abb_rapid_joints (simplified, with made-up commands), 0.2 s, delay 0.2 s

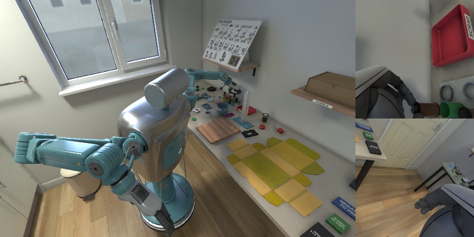R joints 59 132 -19 131 118 -56 23, 382 -385 1042, 0 0 -100, 100 0 0, 96, tips 15 -12 123, 21 106 124, 4 106 125. L joints 90 125 -91 81 103 -33 -40, 229 813 854, -11 42 -90, -97 -26 0, 7, tips 18 -31 106, 18 -62 108, 7 -45 63. Torso joints 156. Base. Camera 607 -516 1541, -50 65 -57, 82 56 -9
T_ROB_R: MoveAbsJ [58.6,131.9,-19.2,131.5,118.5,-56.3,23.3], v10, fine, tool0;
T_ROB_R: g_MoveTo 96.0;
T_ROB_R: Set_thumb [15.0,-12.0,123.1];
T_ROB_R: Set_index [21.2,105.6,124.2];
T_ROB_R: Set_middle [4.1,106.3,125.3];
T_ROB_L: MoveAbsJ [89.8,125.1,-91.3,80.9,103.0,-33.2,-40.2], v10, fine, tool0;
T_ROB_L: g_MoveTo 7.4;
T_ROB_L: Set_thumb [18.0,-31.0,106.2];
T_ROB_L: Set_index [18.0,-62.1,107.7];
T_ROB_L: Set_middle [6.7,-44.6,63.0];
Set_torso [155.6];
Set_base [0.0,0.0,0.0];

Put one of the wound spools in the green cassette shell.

T_ROB_L: MoveAbsJ [91.0,124.3,-95.3,80.9,102.7,-30.1,-40.0], v80, fine, tool0;
T_ROB_L: g_MoveTo 0.0;
T_ROB_L: Set_thumb [18.3,-34.7,103.8];
T_ROB_L: Set_index [19.0,-56.7,104.9];
T_ROB_L: Set_middle [6.7,-44.7,63.1];
Set_base [-0.2,0.0,0.0];
